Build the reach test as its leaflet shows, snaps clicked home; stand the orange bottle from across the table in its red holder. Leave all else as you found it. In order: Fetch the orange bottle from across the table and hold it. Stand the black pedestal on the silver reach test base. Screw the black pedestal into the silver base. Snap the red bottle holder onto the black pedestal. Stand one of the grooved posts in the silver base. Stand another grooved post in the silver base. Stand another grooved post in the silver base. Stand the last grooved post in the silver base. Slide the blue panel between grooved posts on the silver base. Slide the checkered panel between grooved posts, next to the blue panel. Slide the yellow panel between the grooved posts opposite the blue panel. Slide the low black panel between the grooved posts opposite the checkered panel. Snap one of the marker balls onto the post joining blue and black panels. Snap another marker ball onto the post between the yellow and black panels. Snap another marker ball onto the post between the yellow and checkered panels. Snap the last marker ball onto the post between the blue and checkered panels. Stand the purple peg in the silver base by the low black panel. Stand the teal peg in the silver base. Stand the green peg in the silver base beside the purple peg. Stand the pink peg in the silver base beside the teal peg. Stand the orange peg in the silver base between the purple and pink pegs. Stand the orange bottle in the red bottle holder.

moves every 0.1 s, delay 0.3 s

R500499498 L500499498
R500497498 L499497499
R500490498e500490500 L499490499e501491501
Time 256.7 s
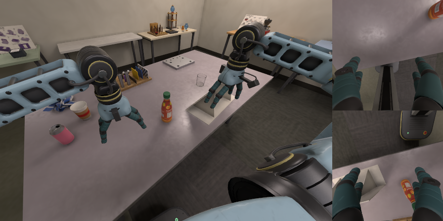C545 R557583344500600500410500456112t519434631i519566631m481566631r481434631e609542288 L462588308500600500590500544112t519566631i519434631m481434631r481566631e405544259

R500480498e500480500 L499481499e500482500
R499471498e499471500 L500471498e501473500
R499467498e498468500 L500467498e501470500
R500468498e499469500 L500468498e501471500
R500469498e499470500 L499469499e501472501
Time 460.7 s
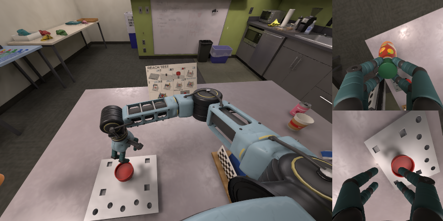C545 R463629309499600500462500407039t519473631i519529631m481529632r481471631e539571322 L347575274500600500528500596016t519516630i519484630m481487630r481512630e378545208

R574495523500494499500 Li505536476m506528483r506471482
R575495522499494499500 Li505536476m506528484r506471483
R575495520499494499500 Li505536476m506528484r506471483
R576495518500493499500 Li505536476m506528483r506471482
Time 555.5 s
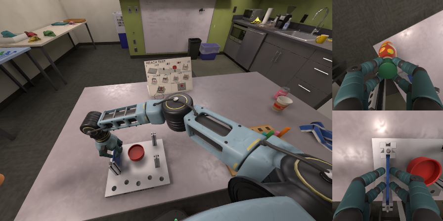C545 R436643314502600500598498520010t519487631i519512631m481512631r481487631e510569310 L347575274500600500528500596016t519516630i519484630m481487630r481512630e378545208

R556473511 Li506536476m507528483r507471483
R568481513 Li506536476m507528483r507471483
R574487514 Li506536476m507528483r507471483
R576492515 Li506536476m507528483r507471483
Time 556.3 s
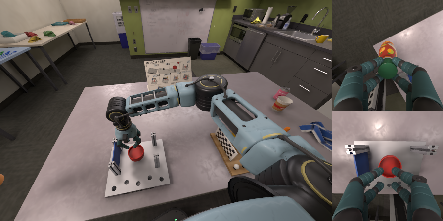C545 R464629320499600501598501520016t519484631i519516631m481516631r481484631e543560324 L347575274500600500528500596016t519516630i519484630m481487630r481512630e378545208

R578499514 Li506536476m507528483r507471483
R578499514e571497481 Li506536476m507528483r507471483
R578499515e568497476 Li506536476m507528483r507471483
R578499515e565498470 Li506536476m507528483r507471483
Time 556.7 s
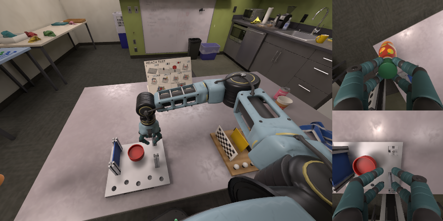C545 R484629324499600501598501519016t519484631i519516631m481516631r481484631e561559324 L346575274500600500528500596016t519516630i519484630m481487630r481512630e378545208

R578500515e563500464 Li506536476m507528483r507471483
R578500514e559501460 Li506536475m507528483r507471482
R578500515e554502456 Li506536475m507528483r507471482
R578500515e548503454 Li506536476m507528483r507471483
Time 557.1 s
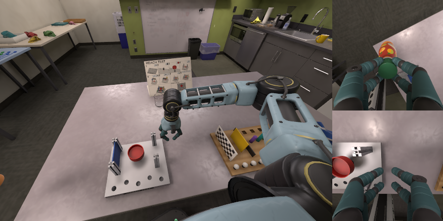C545 R510628330499600500598501519016t519484631i519516631m481516631r481484631e587559314 L346575274500600500528500596016t519516630i519484630m481487630r481512630e378545208

R578500515 Li506536476m507528483r507471483
R578500515 Li506536476m507528483r507471483
R578501515 Li506536476m507528483r507471483
R578502515500501499500 Li506536476m507528483r507471483
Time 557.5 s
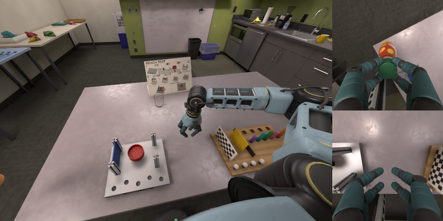C545 R533628335499600500598501519016t519484631i519516631m481516631r481484631e604559300 L346575274500600500528500596016t519516630i519484630m481487630r481512630e377545208

R577505515 Li506536475m507528483r507471482
R576509514 Li506536475m507528483r507471482
R573514513e510504472 Li506536476m507528483r507471483
R562520511 Li506536476m507528483r507471483
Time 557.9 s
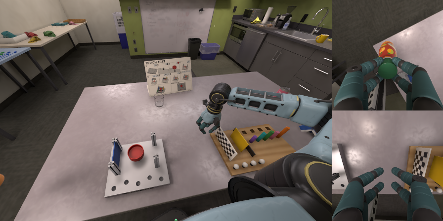C545 R553628339499600500598501519016t519484631i519516631m481516631r481484631e611560290 L346575274500600500528500596016t519516630i519484630m481487630r481512630e377545208

R548526508 Li506536476m507528483r507471483
R530527505 Li506536476m507528483r507471483
R517524502 Li506536476m507528483r507471483
R508518500 Li506536475m507528483r507471482
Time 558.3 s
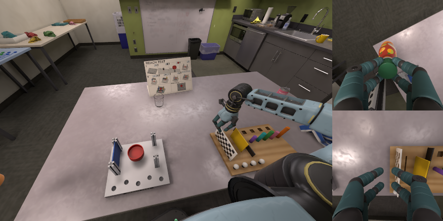C545 R575632344499600500598501518016t519484631i519516631m481516631r481484631e615561280 L346575274500600500528500596016t519516630i519484630m481487630r481512630e377545209

R503511499 Li506536475m507528483r507471482
R501506499 Li506536476m507528483r507471483
Li506536476m507528483r507471483
Li506536476m507528483r507471483
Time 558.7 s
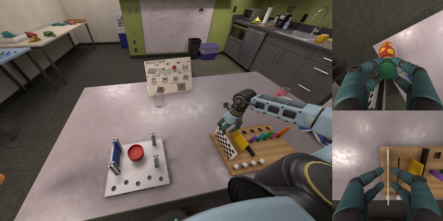C545 R582640345500600500598500519016t519484631i519516631m481516631r481484631e615561280 L346575274500600500528500596016t519516630i519484630m481487630r481512630e377545208

Li506536476m507528483r507471483
Li506536476m507528483r507471483
Li506536476m507528483r507471483
Li506536475m507528483r507471482
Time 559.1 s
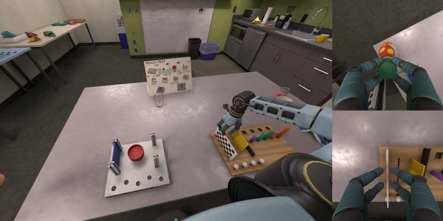C545 R582641345500600500598500518016t519484631i519516631m481516631r481484631e615561280 L346575274500600500528500596016t519516630i519484630m481487630r481512630e377545209

Li506536475m507528483r507471482
Li506536476m507528483r507471483
R500500499 Li506536476m507528483r507471483
Li506536476m507528483r507471483
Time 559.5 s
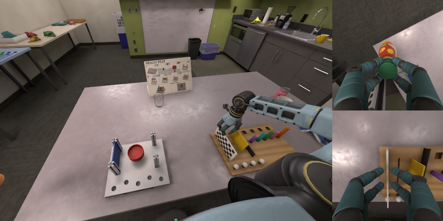C545 R582641345500600500598500519016t519484631i519516631m481516631r481484631e615561280 L346575274500600500528500596016t519516630i519484630m481487630r481512630e377545208

Li506536476m507528483r507471483
Li506536476m507528483r507471483
Li506536476m507528483r507471483
Li506536475m507528483r507471482
Li506536475m507528483r507471482
R501503499 Li506536476m507528483r507471483
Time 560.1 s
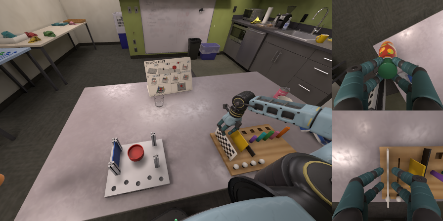C545 R582642345500600500598500519016t519484631i519516631m481516631r481484631e615561281 L346575274500600500528500596016t519516630i519484630m481487630r481512630e377545208

R501513499 Li506536476m507528483r507471483
R501521499 Li506536476m507528483r507471483
R501522499 Li506536476m507528483r507471483
R502517499 Li506536476m507528483r507471483
R501510499 Li506536475m507528483r507471482
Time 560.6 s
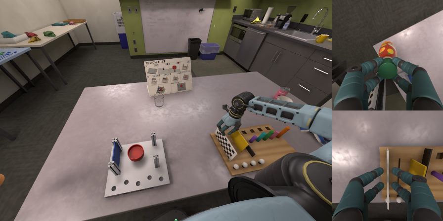C545 R582643345500600500598500519016t519484631i519516631m481516631r481484631e615561281 L346575274500600500528500596016t519516630i519484630m481487630r481512630e377545209

Li506536475m507528483r507471482
Li506536476m507528483r507471483
Li506536476m507528483r507471483
Li506536476m507528483r507471483
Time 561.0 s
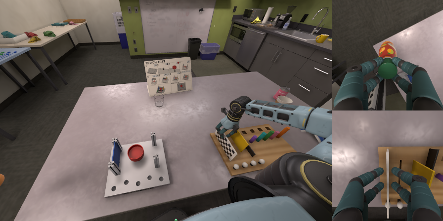C545 R582649345500600500598500519016t519484631i519516631m481516631r481484631e614561283 L346575274500600500528500596016t519516630i519484630m481487630r481512630e377545208

Li506536476m507528483r507471483
Rt500504500i500495500m500495500r500504500 Li506536476m507528483r507471483
Li506536476m507528483r507471483
Rt500504500i500495500m500495500r500504500 Li506536475m507528483r507471482
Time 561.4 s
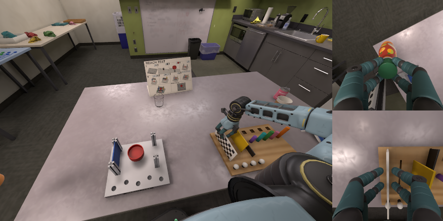C545 R582649345500600500598500519016t519484631i519516631m481516631r481484631e614561283 L346575274500600500528500596016t519516630i519484630m481487630r481512630e377545208

Rt500504500i500495500m500495500r500504500 Li506536475m507528483r507471482
Rt500504500i500495500m500495500r500504500 Li506536476m507528483r507471483
Rt500504500i500495500m500495500r500504500 Li506536476m507528483r507471483
R501500499t499500500i500499499m500499499r500499500 Li506536476m507528483r507471483
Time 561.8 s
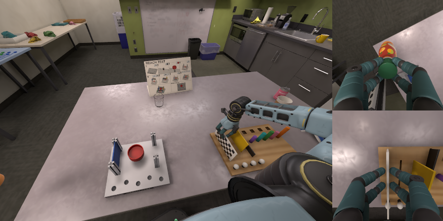C545 R582649345500600500598500519005t519489631i519510631m481510631r481489631e614561283 L346575274500600500528500596016t519516630i519484630m481487630r481512630e377545208

Rt500505498i500491496m500491496r500508497 Li506536476m507528483r507471483
Rt500511495i500482491m500483491r500517492 Li506536476m507528483r507471483
Rt500516491i500476486m500477486r500523487 Li506536475m507528483r507471482
R501496499t500515492m500478487 Li506536475m507528483r507471482
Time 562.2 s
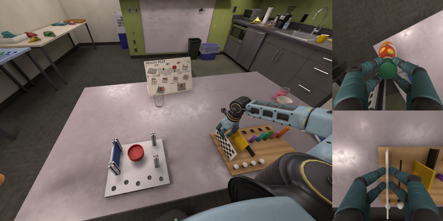C545 R582649345500600500598500519002t518490631i519508631m481508631r481490631e614561283 L346575274500600500528500596016t519516630i519484630m481487630r481512630e377545209

R501488499i500478487 Li506536476m507528483r507471483
R499477499500501500500t500514493r500521488 Li506536476m507528483r507471483
R494465499500503500500 Li506536476m507528483r507471483
R484457497500507500500 Li506536476m507528483r507471483
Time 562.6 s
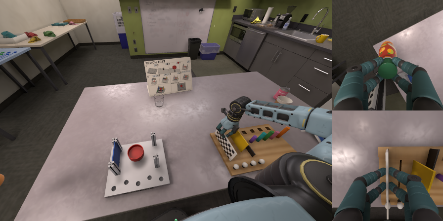C545 R582649345500600500598500519000t518492630i519507631m481507631r481492630e614561283 L346575274500600500528500596016t519516630i519484630m481487630r481512630e377545208

R469454496500513500500 Li506536476m507528483r507471483
R455456495500518500500 Li506536475m507528483r507471482
R444461494499522500500 Li506536475m507528483r507471482
R438466494499524501500 Li506536476m507528483r507471483
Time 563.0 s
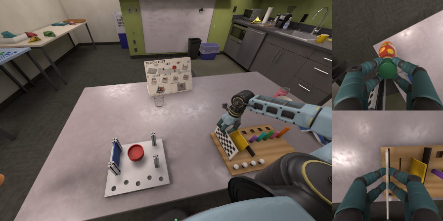C545 R579639345500600500599500514000t518492630i519507631m481507631r481492630e615561281 L346575274500600500528500596016t519516630i519484630m481487630r481512630e377545208

R435470494499525501500 Li506536476m507528483r507471483
R435474493500525501500 Li506536476m507528483r507471483
R435477493500525500500 Li506536476m507528483r507471483
R435479492500525500500 Li506536476m507528483r507471483
